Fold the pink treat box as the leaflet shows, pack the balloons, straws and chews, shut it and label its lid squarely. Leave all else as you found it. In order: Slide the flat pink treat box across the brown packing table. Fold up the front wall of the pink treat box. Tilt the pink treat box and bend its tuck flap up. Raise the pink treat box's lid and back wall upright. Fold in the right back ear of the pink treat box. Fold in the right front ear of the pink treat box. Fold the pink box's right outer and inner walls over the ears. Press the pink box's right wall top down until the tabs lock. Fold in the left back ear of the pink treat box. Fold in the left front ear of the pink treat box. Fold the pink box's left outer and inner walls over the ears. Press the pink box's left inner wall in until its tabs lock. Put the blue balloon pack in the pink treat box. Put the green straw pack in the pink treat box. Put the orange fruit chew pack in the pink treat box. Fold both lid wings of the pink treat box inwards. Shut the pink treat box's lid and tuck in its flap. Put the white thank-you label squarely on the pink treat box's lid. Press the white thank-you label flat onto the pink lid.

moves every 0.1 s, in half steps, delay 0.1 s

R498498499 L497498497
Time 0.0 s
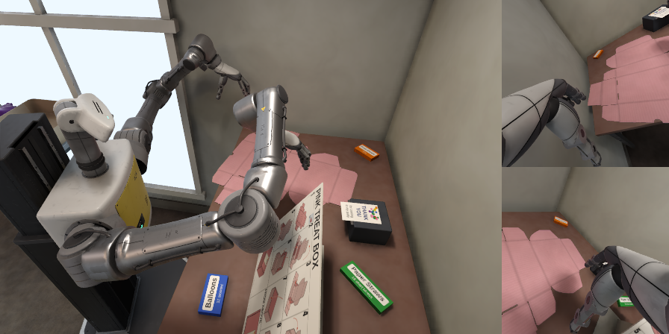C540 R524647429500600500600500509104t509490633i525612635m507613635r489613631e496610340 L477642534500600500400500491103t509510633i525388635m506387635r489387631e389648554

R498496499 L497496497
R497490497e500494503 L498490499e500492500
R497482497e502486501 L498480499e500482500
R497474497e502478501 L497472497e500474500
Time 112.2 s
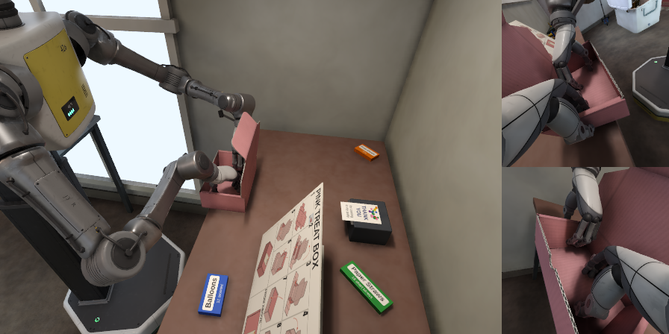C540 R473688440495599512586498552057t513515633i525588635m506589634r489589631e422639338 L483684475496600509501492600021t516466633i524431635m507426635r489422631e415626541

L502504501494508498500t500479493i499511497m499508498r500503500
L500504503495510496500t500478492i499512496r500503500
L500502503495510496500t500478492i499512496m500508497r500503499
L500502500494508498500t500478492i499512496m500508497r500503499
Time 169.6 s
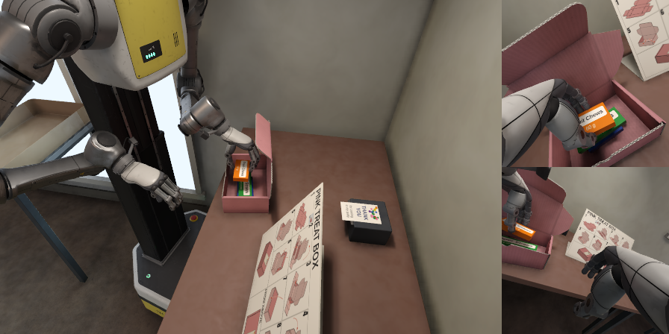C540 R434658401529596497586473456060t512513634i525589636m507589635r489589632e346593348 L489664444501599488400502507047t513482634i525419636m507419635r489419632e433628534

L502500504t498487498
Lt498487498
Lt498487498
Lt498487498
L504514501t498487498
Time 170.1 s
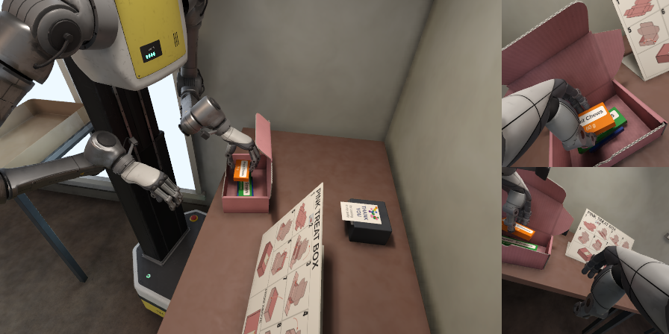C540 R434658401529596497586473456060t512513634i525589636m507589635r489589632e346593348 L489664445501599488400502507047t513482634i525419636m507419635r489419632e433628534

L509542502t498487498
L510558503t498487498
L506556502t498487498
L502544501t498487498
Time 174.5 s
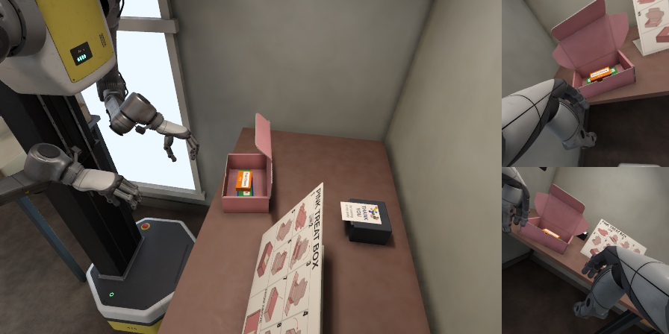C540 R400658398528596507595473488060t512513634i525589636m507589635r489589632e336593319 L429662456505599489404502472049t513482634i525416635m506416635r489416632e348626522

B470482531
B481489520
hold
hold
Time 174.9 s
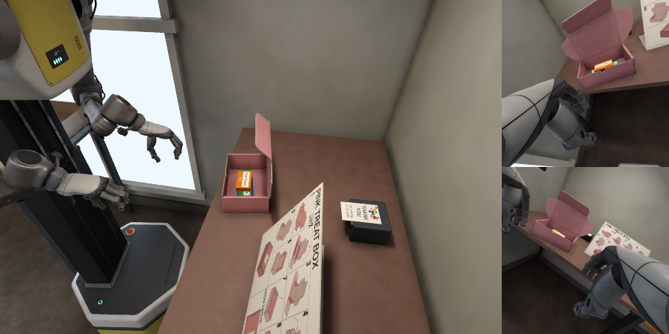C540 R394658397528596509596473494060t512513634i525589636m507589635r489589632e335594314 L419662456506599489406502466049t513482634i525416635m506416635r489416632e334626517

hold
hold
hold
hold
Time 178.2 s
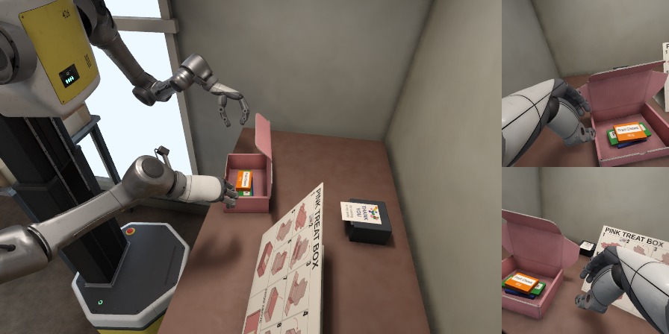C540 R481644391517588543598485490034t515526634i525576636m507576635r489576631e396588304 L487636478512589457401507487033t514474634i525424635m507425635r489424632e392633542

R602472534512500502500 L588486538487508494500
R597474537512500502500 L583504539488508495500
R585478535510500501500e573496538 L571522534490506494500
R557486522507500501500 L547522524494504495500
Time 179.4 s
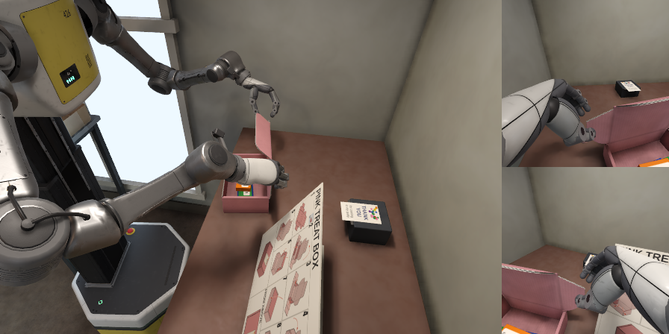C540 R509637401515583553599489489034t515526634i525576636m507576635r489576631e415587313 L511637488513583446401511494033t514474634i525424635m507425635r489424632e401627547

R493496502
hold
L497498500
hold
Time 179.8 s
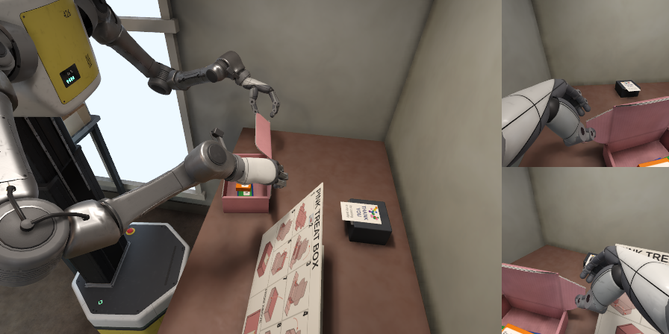C540 R508637401515583553599489489034t515526634i525576636m507576635r489576631e415587313 L510637488513583446401511494033t514474634i525424635m507425635r489424632e401627547

hold
Re495516506
Re483546514
Re471570525
Re467582535
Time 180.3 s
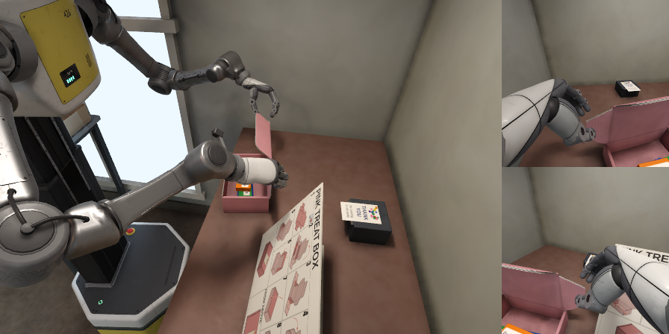C540 R508637401515583553599489489034t515526634i525576636m507576635r489576631e411594315 L510637488513583446401511494033t514474634i525424635m507425635r489424632e401628547

Re465586544
Re466590555
Re467588567
Re469586576
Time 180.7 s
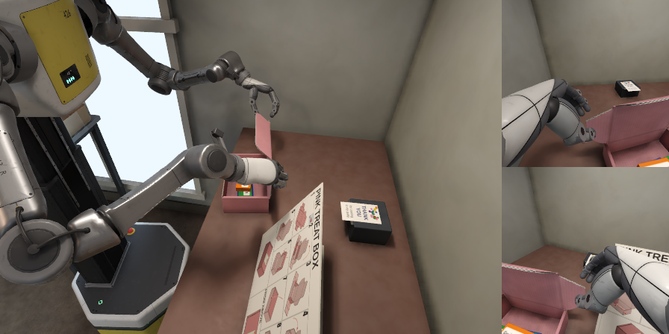C540 R508637401515583553599489489034t515526634i525576636m507576635r489576631e404612326 L510637488513583446401511494033t514474634i525424635m507425635r489424632e401627547

Re473584587
Re477580598
Re482572608
Re487564617
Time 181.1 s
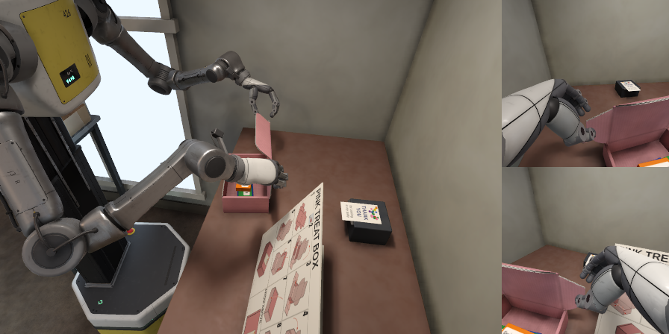C540 R508637401515583553599489489034t515526634i525576636m507576635r489576631e398628344 L510637488513583446401511494033t514474634i525424635m507425635r489424632e401627547

Re495554627
Re500538615
hold
Re505506525
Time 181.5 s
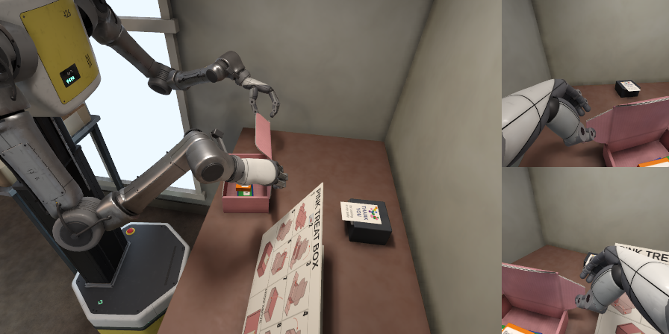C540 R508637401515583554599489489034t515526634i525576636m507576635r489576631e396636365 L510637488513583446401511494033t514474634i525424635m507425635r489424632e401627547

hold
hold
R499500502i500499500r500501500 L498500499t500499500i500499500r500501500
R504516511502500501500t501504500i500496500m500496500r500497500 L502516488502502501500t501495500i500503500m500504500r500505500
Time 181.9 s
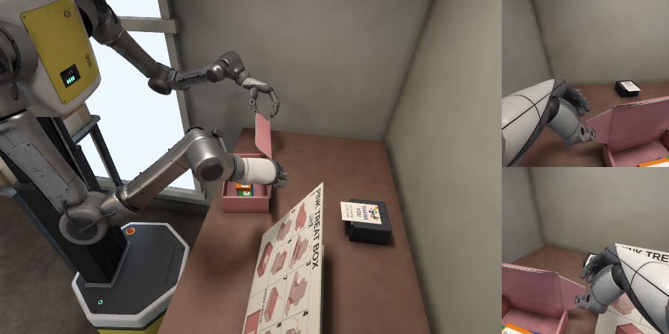C540 R508637401515583553599489489034t515526634i525576636m507576635r489576631e397637366 L510637488513583446401511494033t514474634i525424635m507425635r489424632e401628547

R510534522502498501500t501505500i500495500m500495500r500496500 L508532475t501494500i500504500m500505500r500506500
R515544526500498503500i500495500m500495500e509496502 L513542469500502503500i500504500
R513542524500498503500i500498500m500499500r500496500e509492486 L512540471500502503500i500504500m500502500
R507526514t500507499i499496499m500499500e507494485 L506524481502502501500t500496499i500501500
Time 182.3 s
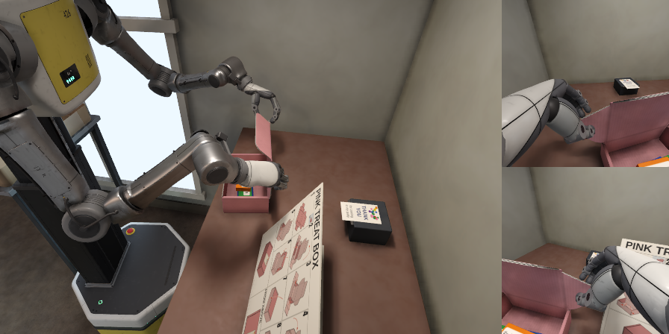C540 R511644406513583554599491490024t515531634i525570636m507571635r489573631e398636366 L513644483511583446401510495023t515469634i525428635m507429635r489430632e403629543

R500508506t500501500i500499500m500499500r499499500 L499508492t500500499
Rt500502499i500497499r499500500 Lt500501500i500501500
Rt500499500i501500500m500499500r500499500 Lt500500501i500501500m500502500r500503500
Rt500502500i500496500m500496500r500496500 Lt500497501i500504500m500505500r500506500
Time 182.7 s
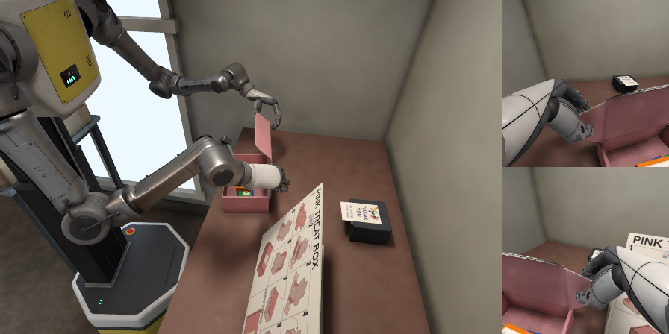C540 R511646407513583554599491490019t516534633i525568635m507570635r488571631e398636365 L513646482510584446401509496022t516468634i525430635m507430635r489430632e403629542

Rt500502501m500495500 Lt501496500i500504500m500505500r500506500
Ri500496500m500495500r500496500 Lt501494500i500504500m500505500r500506500
Rt500503500i500496500m500495500r500496500 Lt501495500i500504500m500505500r500506500
Rt501504500i500496500m500495500r500496500 Lt501495500i500504500m500505500r500506500
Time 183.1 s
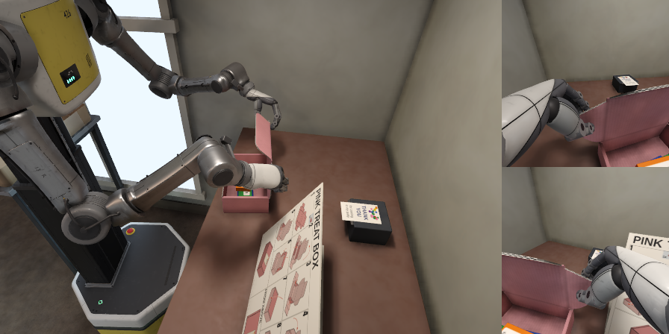C540 R511647407513583554599491490013t516535634i525564635m507565635r489566631e398636365 L513646482510584446401509496011t516463635i525434635m507436635r489438632e403629542

Rt501504500i500496500m500495500r500496500 Lt501495500i500504500m500505500r500506499
Rt501504500i500496500m500495500r500496500 Lt501495500i500505500m500505500
Rt501504500i500496500m500495500r500496500 Lt500500499i500505500m500505500r500501500
Rt501504500i500495500m500496500r500496500 Li500505500
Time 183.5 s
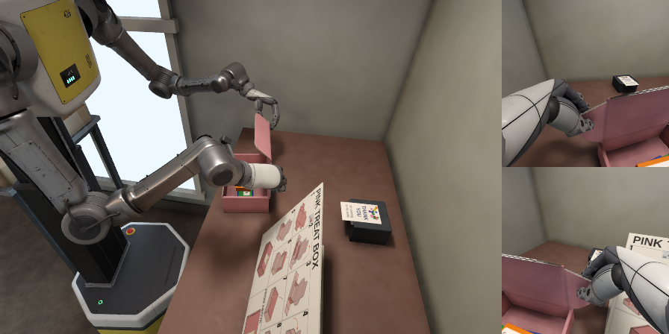C540 R511646407513583554599491490002t517540634i525559635m507558636r489561631e398636365 L513646482510584446401509496001t517459635i525440635m507442636r489443632e403629542

Rt500501500i500499500m500499500r500495500 Lt500498499m500501499
Rt500506498i499498499m500498499r500494500 Lt501491498i500502499m500501499r500502499
Rt501512496i498495498m500497498 Lt502485497i499503498m500502499r500502499
Rt501515494i498494497m500496497r500498499 Lt502483495i498506497m499505498r500503499
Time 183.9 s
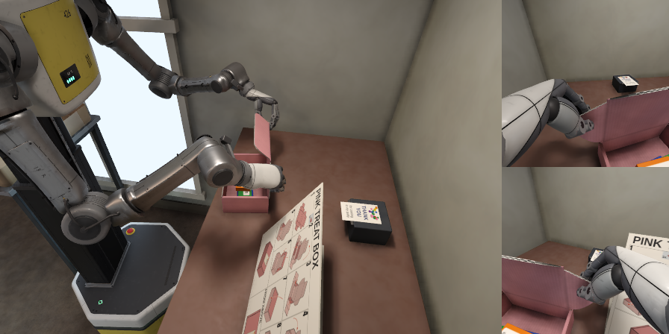C540 R511646407513583554599491490000t517541635i525557635m507557636r488556632e398636365 L513646482510584446401509496000t517459634i525442635m507443636r489443632e403629542

Rt501514495r500497499 Lt501485495
Rt501515495i499492497m499495498 Lt501486495i499508497m499506497
Rt501514495r500498499 Lt501486495m500506497
Rt501514495r500497499 Lt501486495r500503499
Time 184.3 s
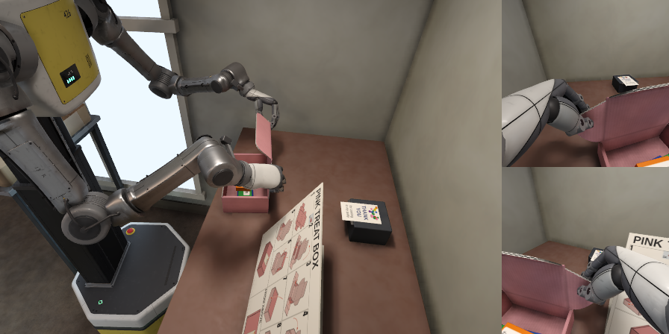C540 R511646407513583554599491491000t517542634i525557635m506556635r488555632e398636365 L513646482510584446401509496000t517457635i525442635m506443636r489444632e403629542

Rt501514495m500496498 Lt501486495
Rt501514495 Lt501486495
Rt501514495i499493497 Lt501486495r500504498
Rt501514495 Lt501486495
R497498497t501514495 L498496499t501486495
Rt501514495r501497498 Lt501486495r500503499
Rt501514495 Lt501486495
R498498499t501514495 Lt501486495
Rt501514495r500498499 Lt501486495
R494498500500508500500t501514495 L494498500499492502500t501486495
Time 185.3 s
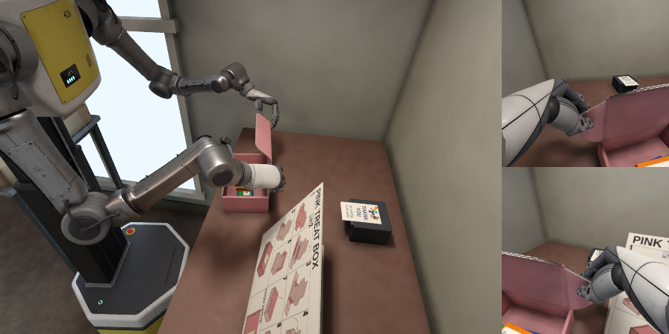C540 R511647407513583554599491491000t517542634i525557635m507556635r489555631e398636365 L513646482510584446401509496000t517457635i525442635m507443636r488444632e404629542

R489498501502522501500t501514495e484512528 L487498500500478503500t501486495
R482498503500534503500t501514495e477514533 L481498497500466503500t500486495
R479498503500538503500t501514495e479512532 L480496496500462503500t500485495
R481498504500538503500t501514495e481510529 L481496494500462503500t500485494i498506497
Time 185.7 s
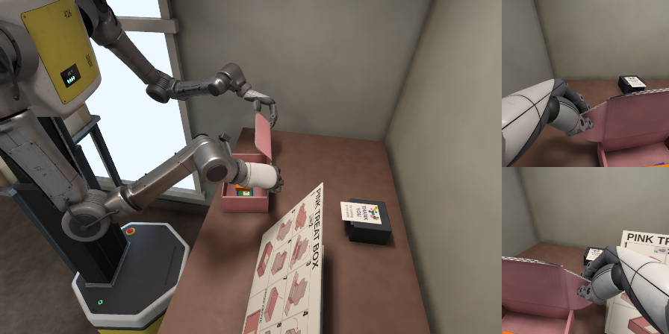C540 R510646407521583551596492474000t517542634i525556635m507556635r489557632e393639371 L511646482517584448402508480000t517458635i525443635m507443636r488443632e398635533

R484498507502538504500t501514495r500496498e488508529 L482498493499462504500t500485495r501505498
R485498508503536505500t501514495i499494498r500495498e495504525 L482498493498462506500t500485495i499505498e484520439
R484498510505536510500t501514495e503502521 L482500490495464509500t500485494e495510459
R485498511508534512500t501514495e511498518 L483498489492466512500t500485494e509502477
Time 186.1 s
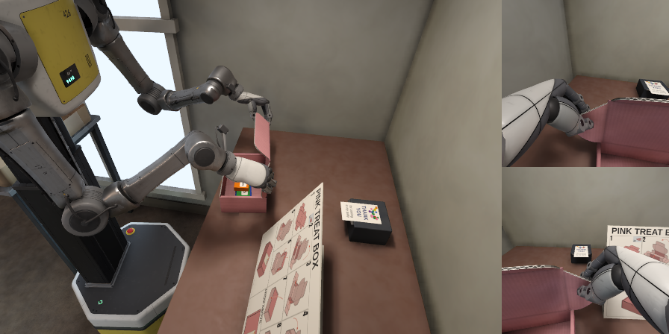C540 R507646408531584546586496450000t517542634i525556635m507557635r489558632e391640376 L508646481528584453411504455000t517458635i524443635m507443636r489443632e395639522

R487498512510532513500t501514495i498495498e517496514 L485498487491466514500t500485494e517498486
R488498514512530513500t501515495e518496510 L486498486490468515500t500485495e520496488
R488498514512528513500t501515495e519494508 L486498486488470514500t500485495e522494490
R488498514514526512500t501515495e520494504 L489498485487474512500t500485495e521494494
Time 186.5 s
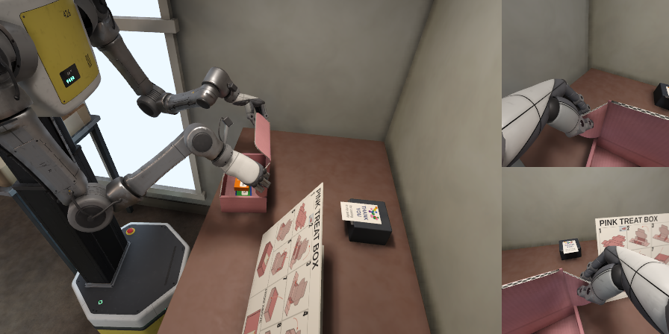C540 R504646410534583544573507432000t517542634i524556635m507556635r489556632e393639378 L506646479531584455424493435000t517458634i525443635m507443635r489444632e397638519

R490498515515522510500t501515495m499496499e521492497 L489498485488478511500t500485495r500503499e523492501
R490498515514518509500t500515495e521492491 L489498485488482511500t500485495e523492507
R491498516514516509500t500515495e521492491 L490498484487484510500t500485495e522490508
R493498518514516509500t500515494i499493497e521492491 L491498482487484510500t500484495e517494499
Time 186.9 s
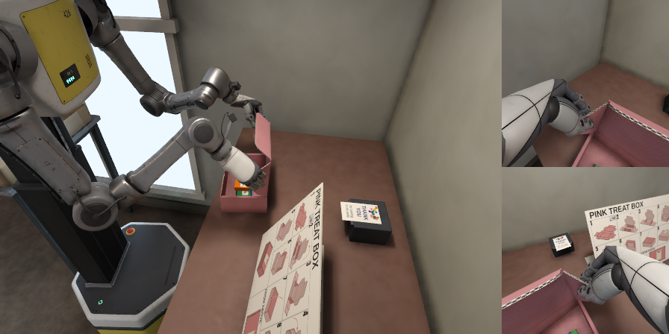C540 R503646412535581546560518422000t517542634i524557635m506556636r489555631e396638377 L504646477532582453436482425000t517458635i525443635m507444635r489446631e401637520

R493500518515516507500t500515495e522490490 L491498482485484508500t500485495e515496492
R494500519515516507500t500514495e519492490 L491498479485484508500t500485495e515494494
R496500520516514506500t500514495e519492490 L494500476485484506500t500485494i499507497e514496493
R498500521515514504500t500514495e516494500 L497500476485486506500t500485494i499507497e512498486
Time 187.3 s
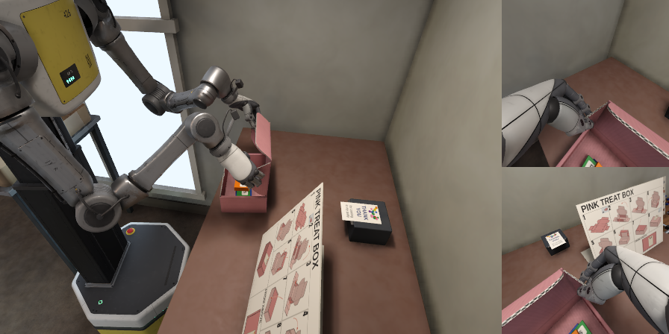C540 R502646415538579549548528417000t517542634i525559636m506558636r489554631e399637374 L503646475535579450448472419001t517458635i525441635m507441636r489445632e403636520

R498500524513512503500t500514495r500498499e510498513 L496500473486488504500t500485494e510498485
R499500526513508503500t500514495r500498499 L498500472489492504500t500485495e512496489
R501500527510504503500t500514495m500493497 L499502473490494502500t500486496e512496495
R501502527509502502500t500514495r500498499 L499504476t500486496r500501499e511496496
